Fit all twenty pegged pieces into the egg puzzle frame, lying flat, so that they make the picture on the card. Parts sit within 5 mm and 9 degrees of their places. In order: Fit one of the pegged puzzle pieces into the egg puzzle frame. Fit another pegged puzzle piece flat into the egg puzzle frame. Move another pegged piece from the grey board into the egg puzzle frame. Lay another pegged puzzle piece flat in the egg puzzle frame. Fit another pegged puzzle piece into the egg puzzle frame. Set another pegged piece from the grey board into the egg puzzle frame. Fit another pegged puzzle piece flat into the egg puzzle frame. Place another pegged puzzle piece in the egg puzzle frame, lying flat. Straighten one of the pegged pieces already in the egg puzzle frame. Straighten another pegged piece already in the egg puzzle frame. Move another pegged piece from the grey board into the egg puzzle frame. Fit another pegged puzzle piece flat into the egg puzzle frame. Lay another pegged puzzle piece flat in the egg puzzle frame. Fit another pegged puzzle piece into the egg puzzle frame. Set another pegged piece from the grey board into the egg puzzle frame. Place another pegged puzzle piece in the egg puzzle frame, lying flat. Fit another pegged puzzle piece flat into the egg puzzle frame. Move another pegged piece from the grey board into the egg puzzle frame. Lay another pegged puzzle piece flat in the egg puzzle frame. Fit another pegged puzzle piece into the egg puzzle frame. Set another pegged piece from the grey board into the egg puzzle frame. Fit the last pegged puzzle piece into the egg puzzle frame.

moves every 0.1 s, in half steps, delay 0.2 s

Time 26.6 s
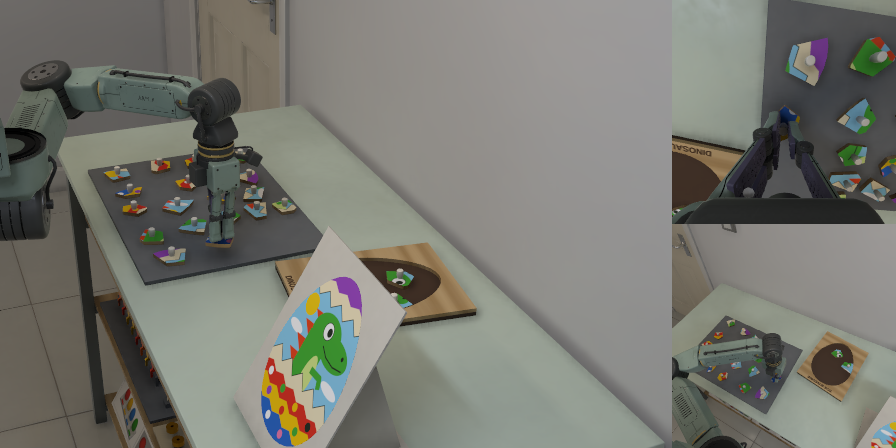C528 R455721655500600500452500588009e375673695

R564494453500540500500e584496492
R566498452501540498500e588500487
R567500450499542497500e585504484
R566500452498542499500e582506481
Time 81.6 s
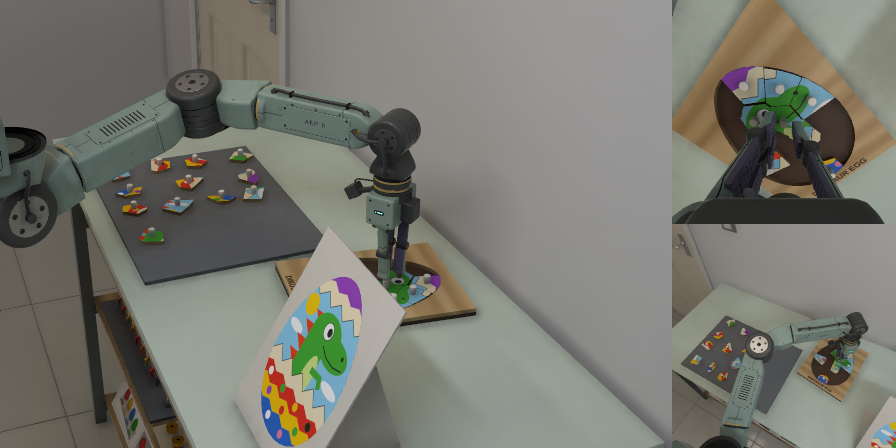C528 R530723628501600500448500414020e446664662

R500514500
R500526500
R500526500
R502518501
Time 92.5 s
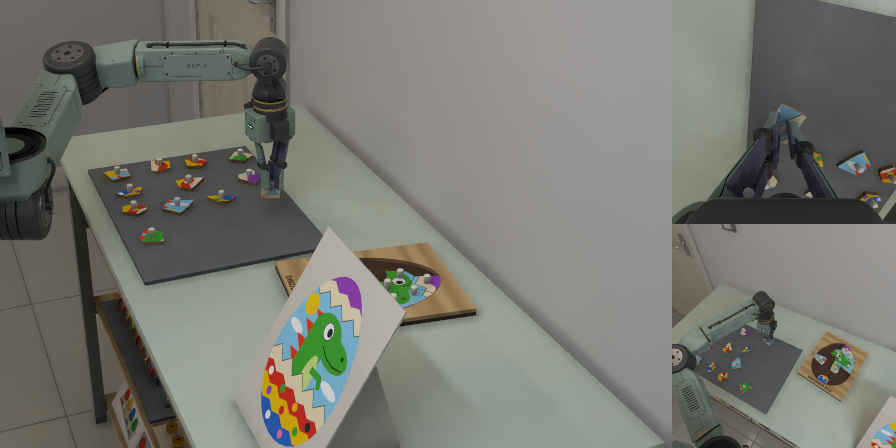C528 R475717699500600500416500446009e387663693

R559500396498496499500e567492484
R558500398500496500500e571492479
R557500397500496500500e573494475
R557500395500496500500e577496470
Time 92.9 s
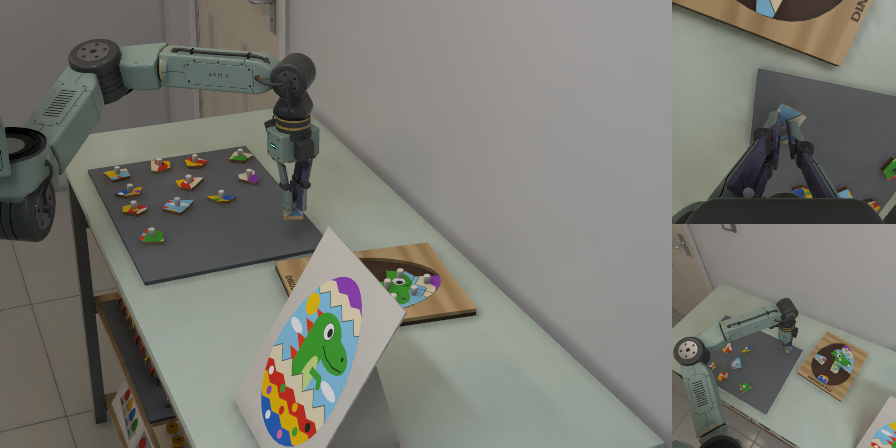C528 R488717674500600500418500443009e400660690

R557500397498494499500e576494466
R559500396e578496460
R558500398501496498500e576494455
R557500397501496498500e578498450
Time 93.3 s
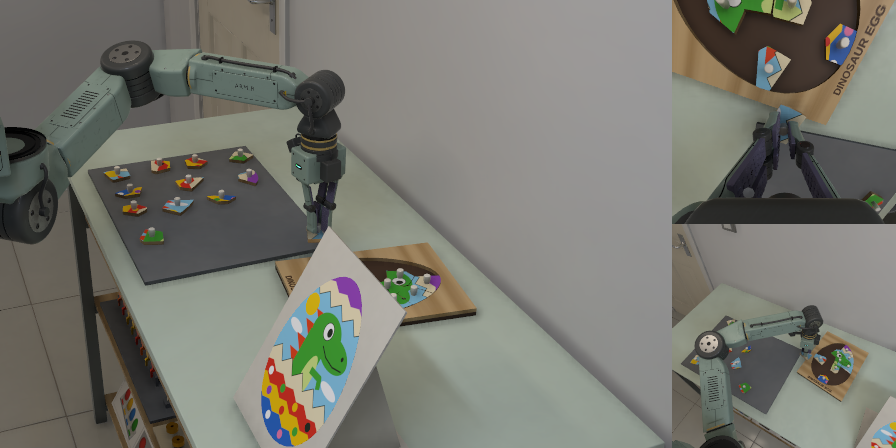C528 R499717655499600500419500441009e416659684

R557500397500496500500e578500443
R554500403498496499500e572504443
R549502411499496497500e562504446
R539508429499496497500e548506456
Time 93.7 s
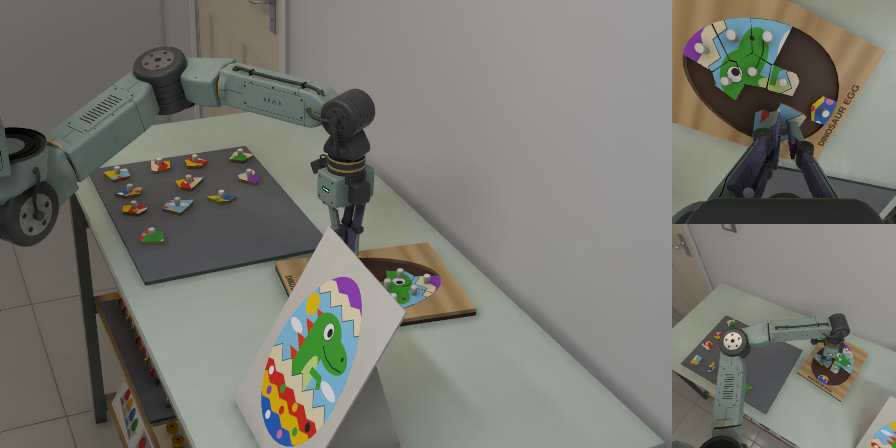C528 R512717631499600500421500438009e433659673

R531512445500496500500
R519514464500496500500
R511516481
R505514491
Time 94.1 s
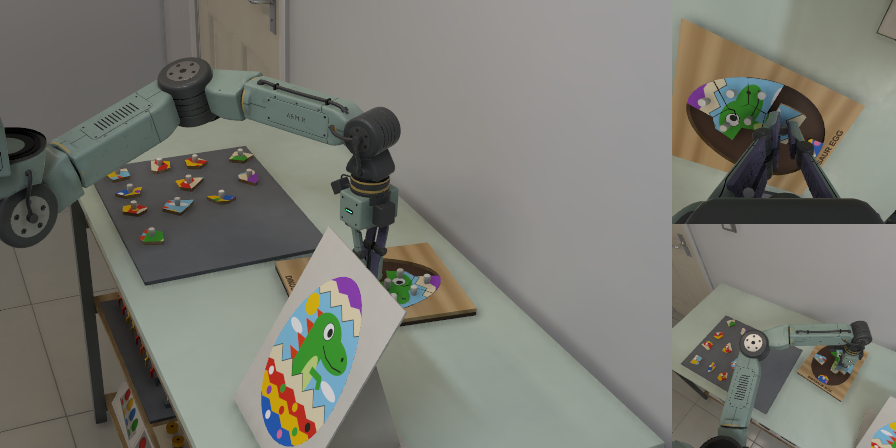C528 R521719616499600500423499436009e444660663

R501510496
R500506500
hold
hold
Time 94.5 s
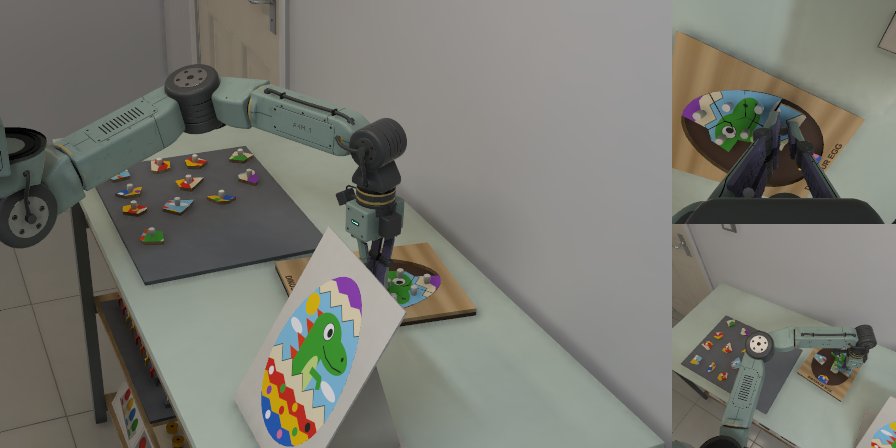C528 R522721613500600500424500435009e446662661

hold
R498516499500502500500
R498530499500504500500
R498532499
R500524500e499504502
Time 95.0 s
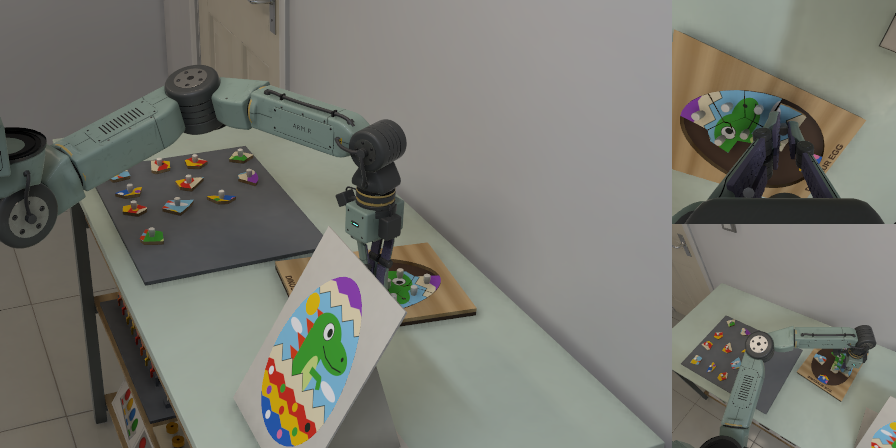C528 R522722613500600500424500435009e446662661

R500516500
R500512500500500500511
hold
hold
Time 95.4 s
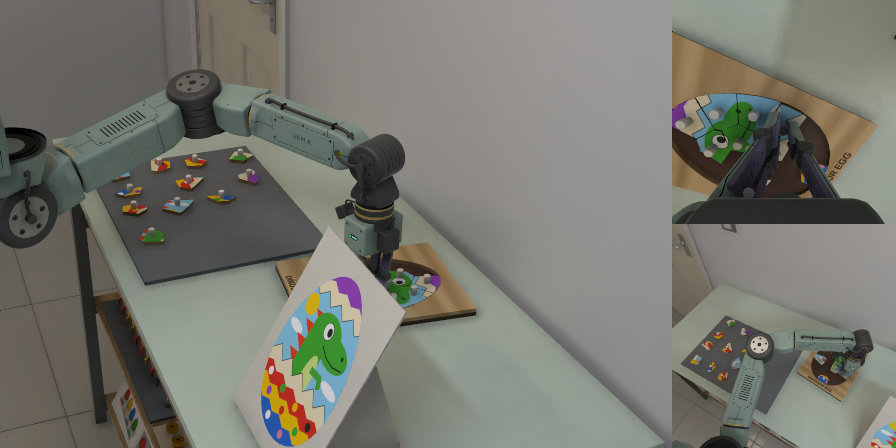C528 R522728613500600500423500436009e446664662

hold
hold
hold
R500480500
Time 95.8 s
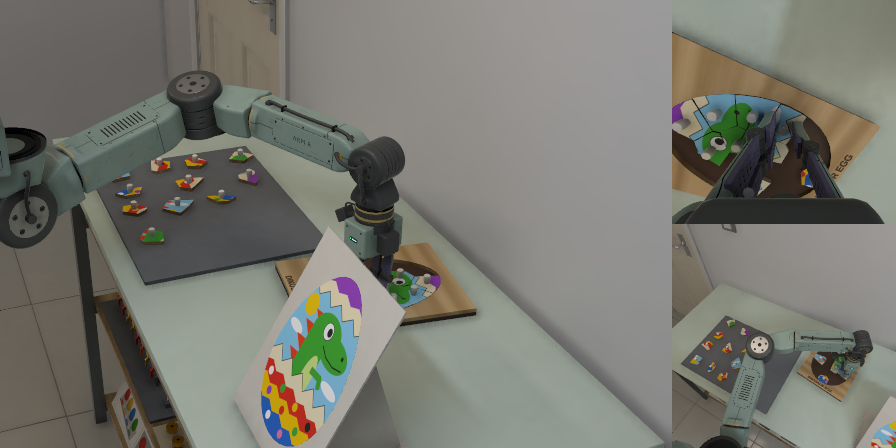C528 R522729613500600500423500436020e446665662

R499462504500500500507
R490452516
R478456530
R463464548500498500500e457478537
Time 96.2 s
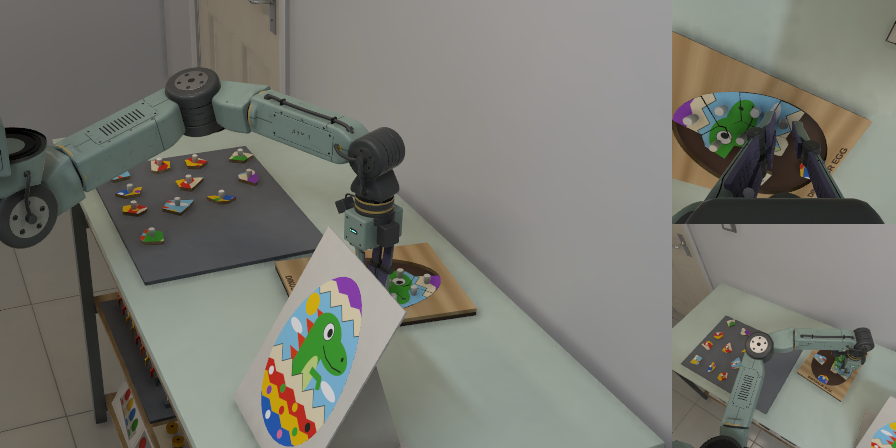C528 R522725613500600500423500437021e446663662

R451476565e442478549
R442486577500498500500e431484556
R438494584500498500500e424492557
R434498589e417496557
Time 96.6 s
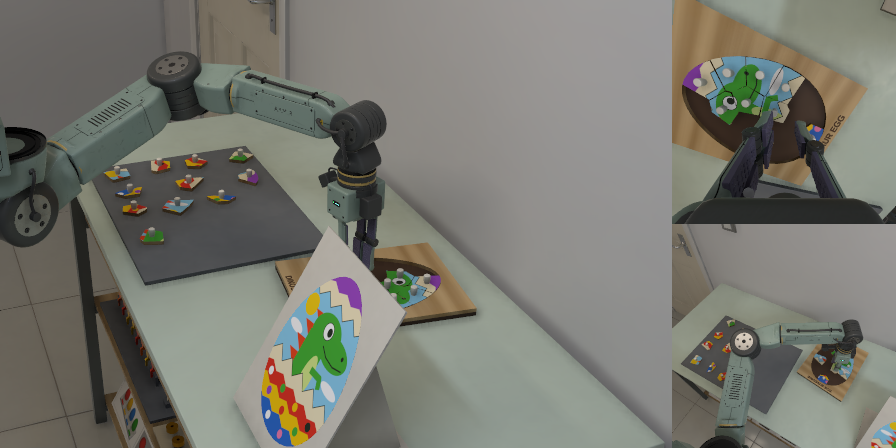C528 R514717624500600500423500436027e437659669

R436500589499498502500e418498551
R436500587499496502500e418500545
R434500587e417502540
R434500587e417502534
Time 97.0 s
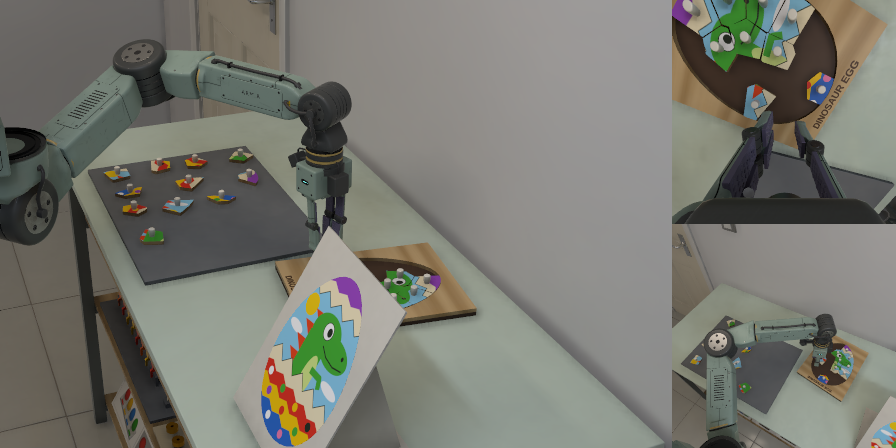C528 R502717640501600500424500435027e420657681

R433502591501498503500e414504531
R433502591e416506525
R434500589500498500500e416506521
R434500589500498500500e417508517
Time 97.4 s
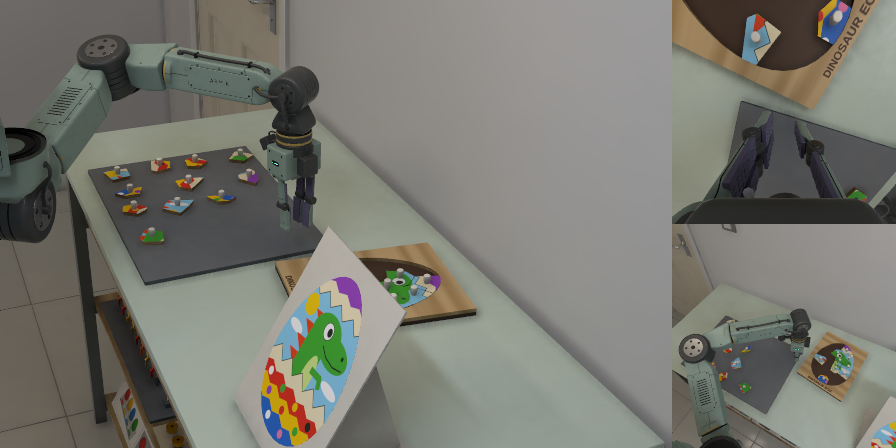C528 R486717661500600500426500433027e403658688

R436500589e421506512
R436500589501496503500e427506508
R436500587e428508504
R434500587e432510501
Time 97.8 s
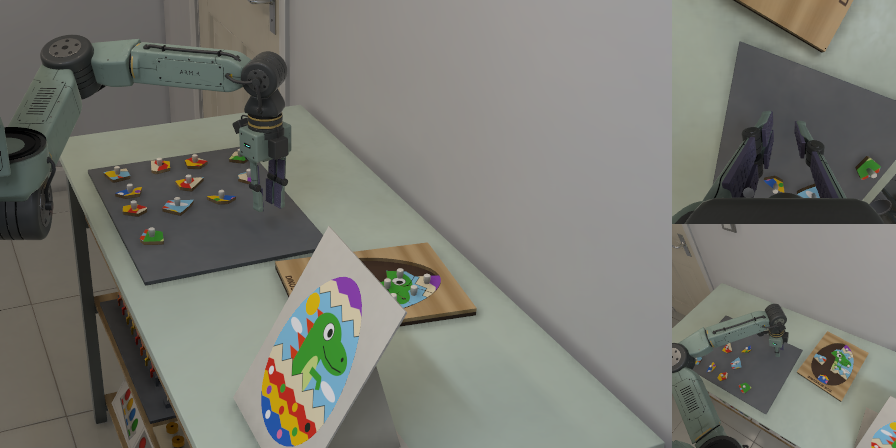C528 R473717679500600500426500432027e385660692

R434500587500498500500e437508498
R438502584e441510498
R444504578500498500500e452510497
R454510562502498501500e465512498
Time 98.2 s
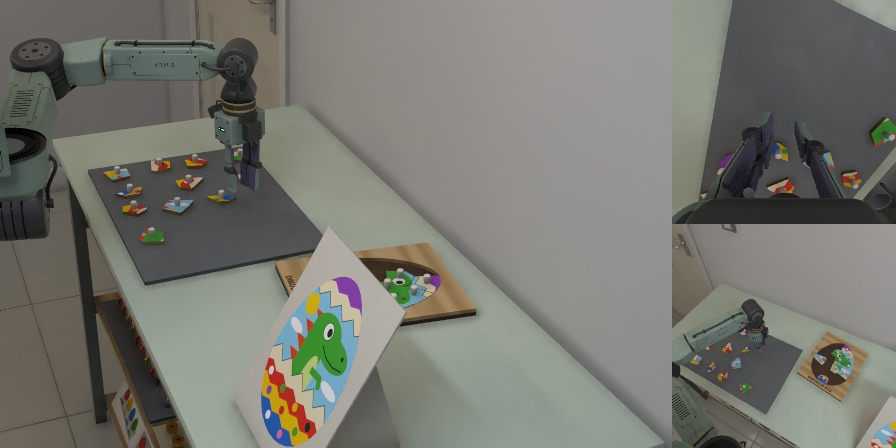C528 R461717695500600500428500431027e371662693

R466514547502496501500e475508497
R479518529
R487518519
R493516508
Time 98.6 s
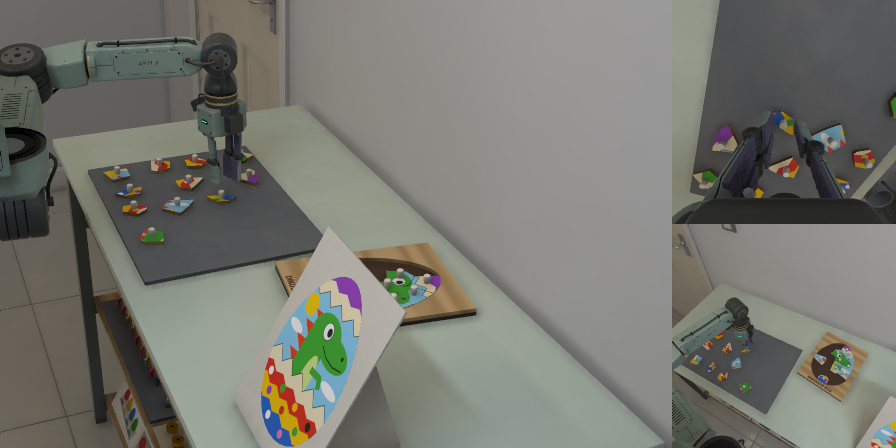C528 R451719709500600500429500430027e362664692

R497510503
hold
hold
hold
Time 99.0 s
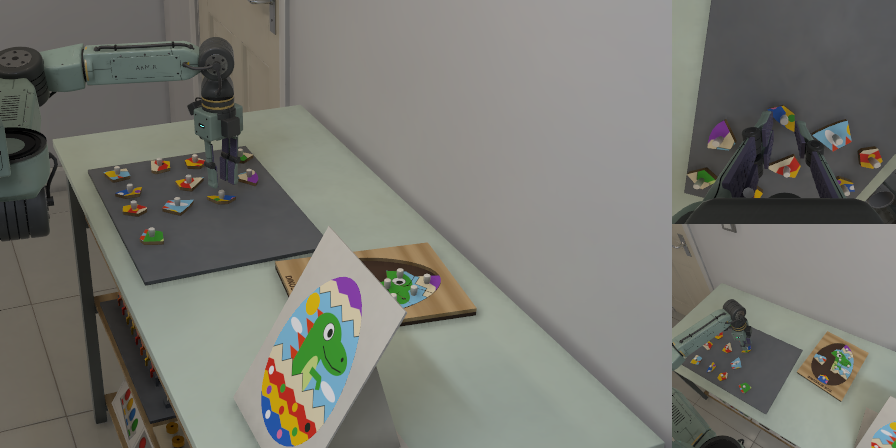C528 R449722711500600500429500429027e361666692

R500514500
R498528499
R498534499
R497526501500500500473
R500516500
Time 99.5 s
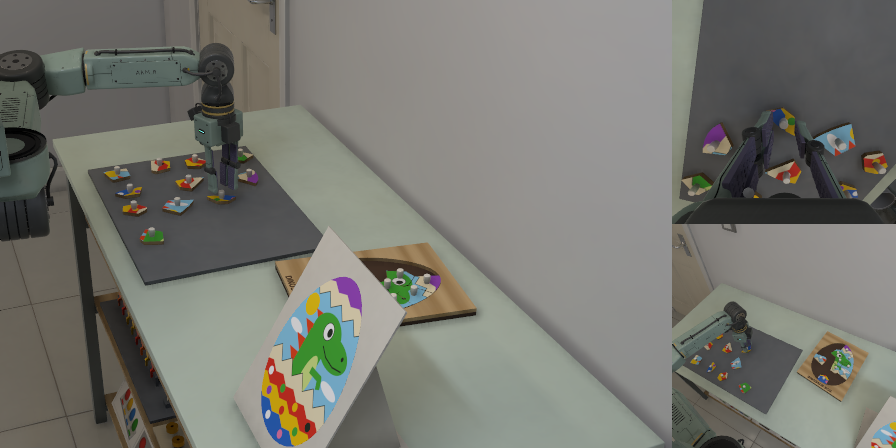C528 R449725711500600500429500429027e361667692

R500510500
hold
hold
hold
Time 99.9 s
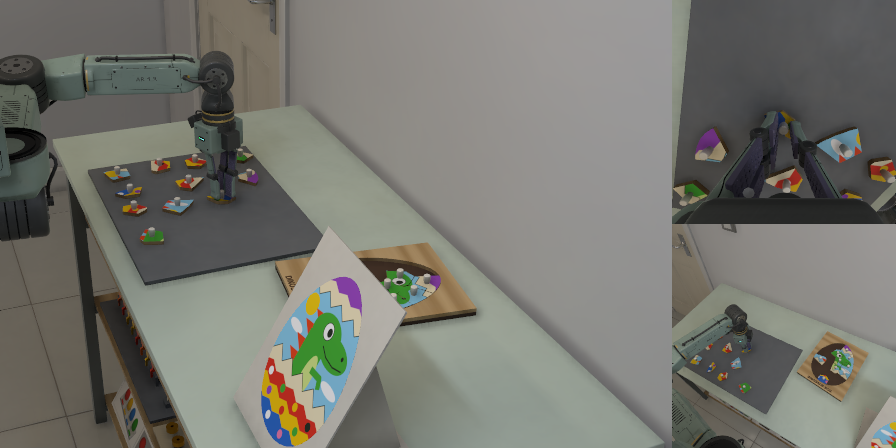C528 R449729711500600500429500429011e360669693

hold
hold
R500480500e503482497
R501462498500498500500
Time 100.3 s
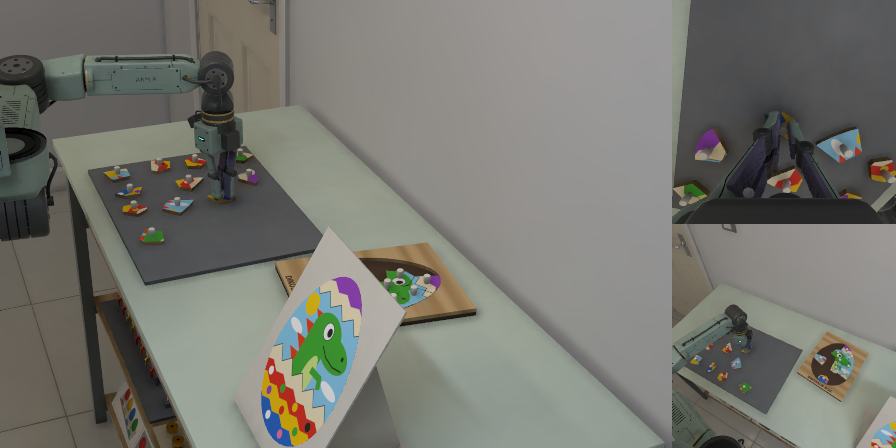C528 R449729711500600500429500429009e360670693

R505454491500486500500
R511460481500472500500
R519468466500464500500
R525476456500462500500e518472496
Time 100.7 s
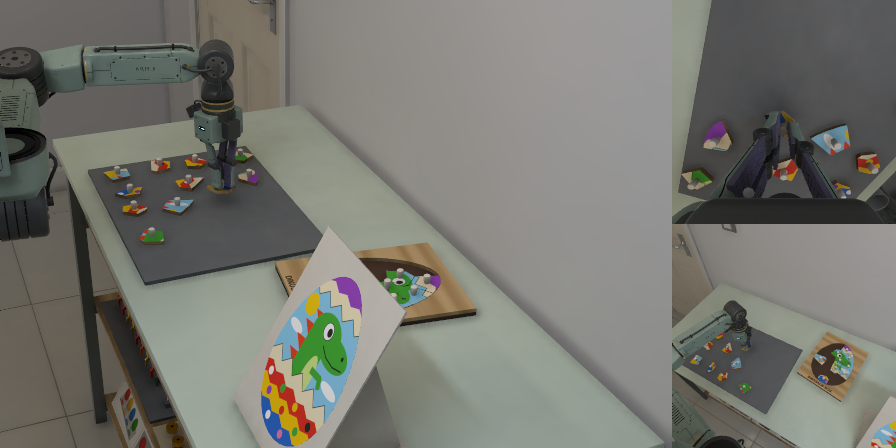C528 R450722710500600500434500425009e361666692

R530488447499462502500e522476497
R532494441497462501500e529478498
R533498440498462499500e529480498
R535498440500462500500
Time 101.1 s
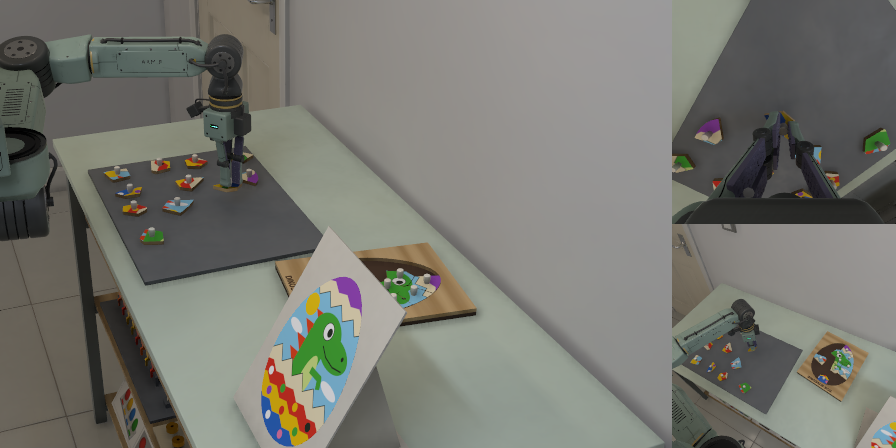C528 R454717702500600501453500411009e364660691

R535500440500460500500
R533502440498460499500e533500503
R533500440498460499500e536514507
R535500440500462500500
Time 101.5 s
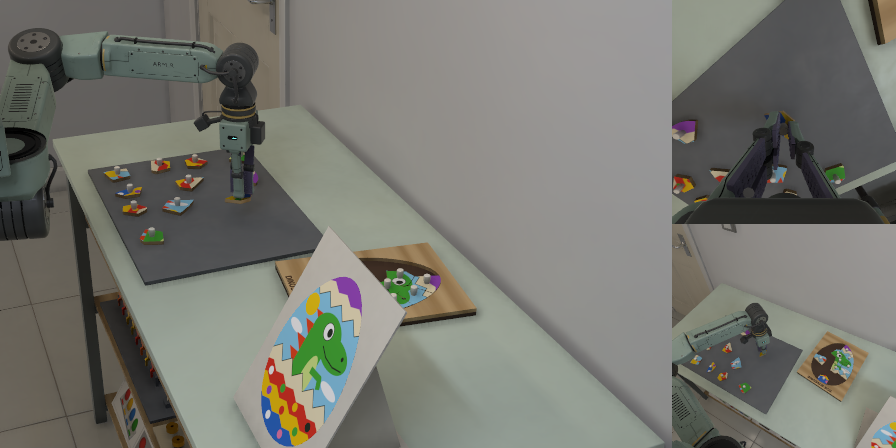C528 R462717688499600500483500401009e371657691

R535500440500462500500
R533498440500462500500e540500500
R533500440498460499500e544514503
R534500442500462500500e547508500
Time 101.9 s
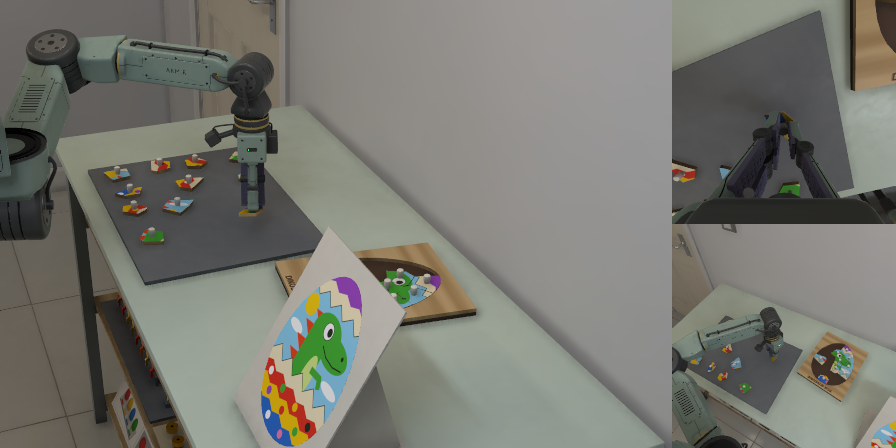C528 R469717675500600500511500401009e379657691

R535500440500460500500e547492494
R533500440500462500500e548486490
R533500440498460499500e551508495
R535500440499460497500e551514495
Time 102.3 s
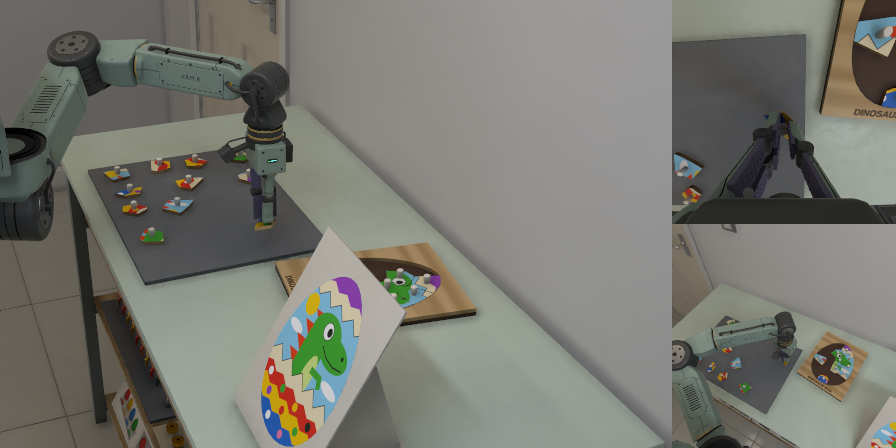C528 R475717664500600500535500406009e389657691

R534500442500462500500e553504489
R533500440500462500500e553490483
R533500440500460500500e552484479
R532500441500460500500e553500483
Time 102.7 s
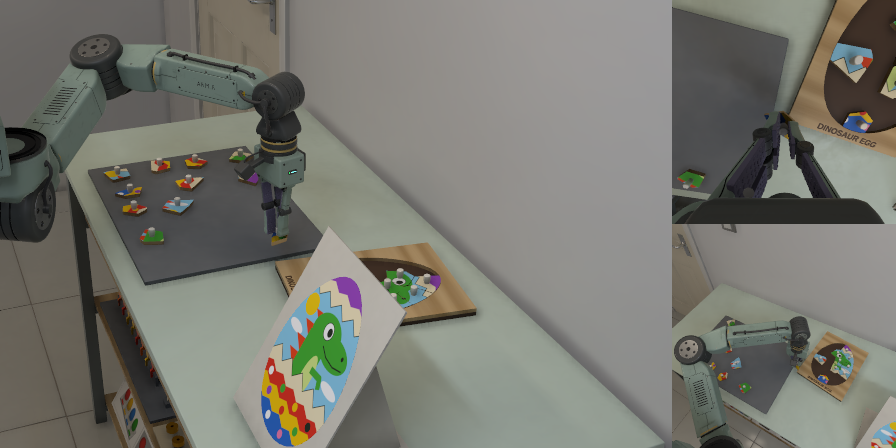C528 R483717650500600500562500422009e399658689

R535500440500460500500e559518485
R535500438499462497500e556510480
R533500438499462497500
R533498440500462500500
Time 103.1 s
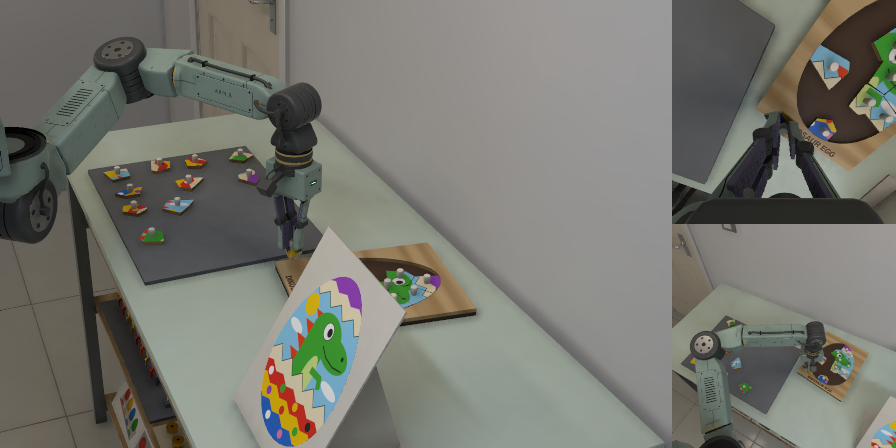C528 R489717638499600500582500442009e411658685

R533500440500460500500
R535502440500460500500e557514472
R532502446500462500500e552520474
R529504449498462499500
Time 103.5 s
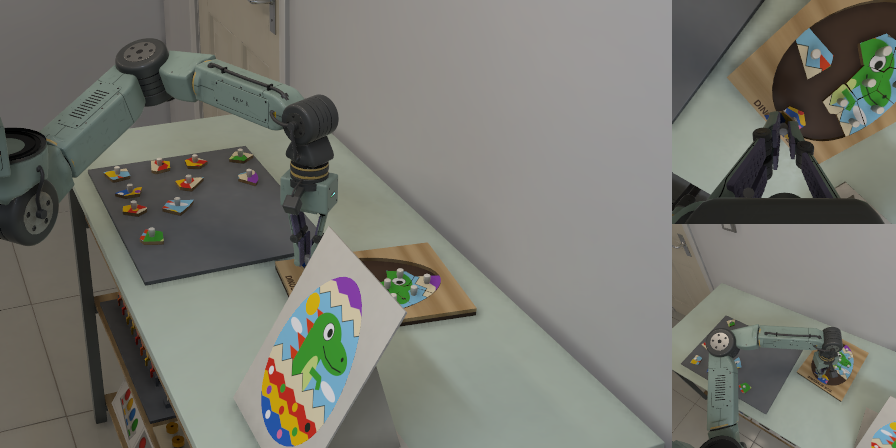C528 R496717625500600500594500467009e422656679

R523506459501460498500
R516508468501462498500
R512514479500470500500
R507518488498480499500
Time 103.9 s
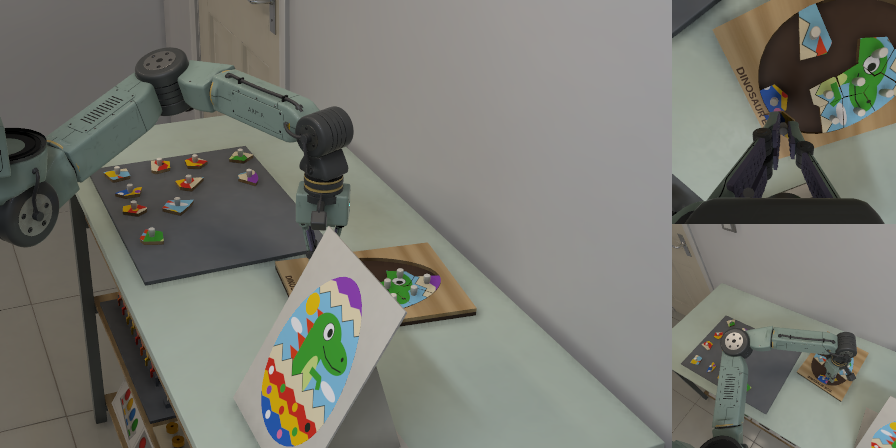C528 R501718616500600500600500491009e432658674

R504514495
R500510500500498500500
R500506500
hold
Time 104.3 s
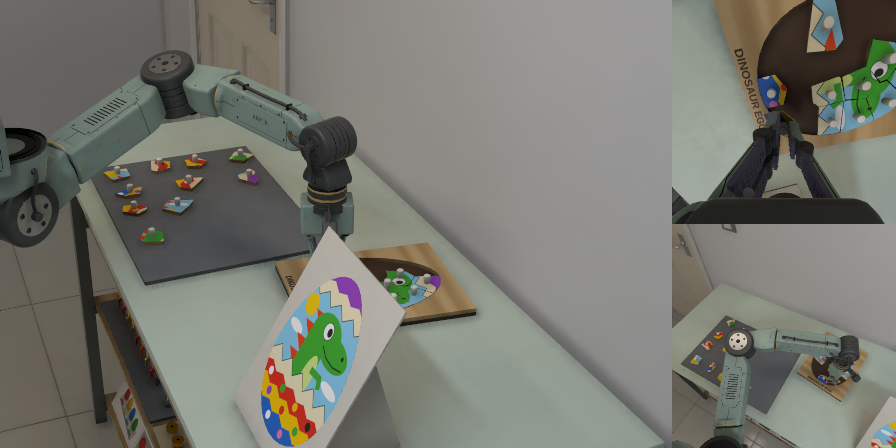C528 R503721613500600500600500506009e434659672

hold
hold
R497516501
R497530501
R500534500e501508503
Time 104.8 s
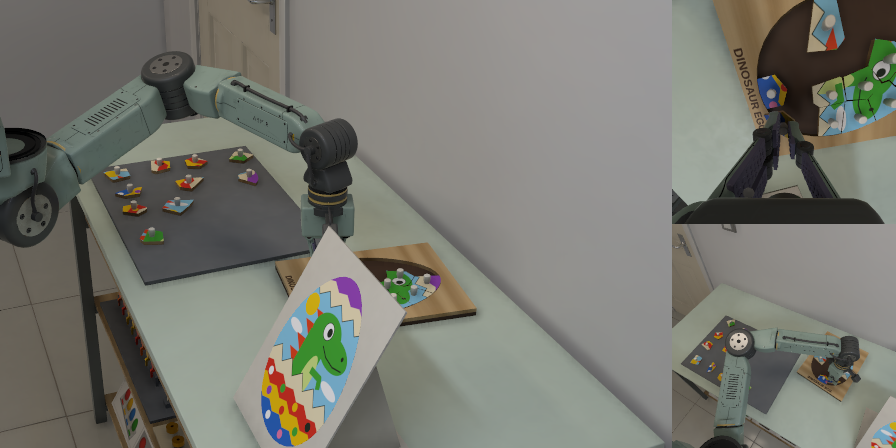C528 R503722613500600500600500506009e434660672

R502524501
R500516500
R500512500500498500511
hold
